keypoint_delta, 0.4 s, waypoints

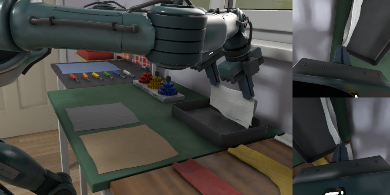R 290 210 686, 42 89 19, 79 -46 40, 2. L 228 208 811, 42 88 21, -79 47 -39, 3. Base. Camera 327, 1 32 95, 100 -3 0

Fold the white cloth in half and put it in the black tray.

R490524494496503499503499503 L490524496497503497504498500 B500500500
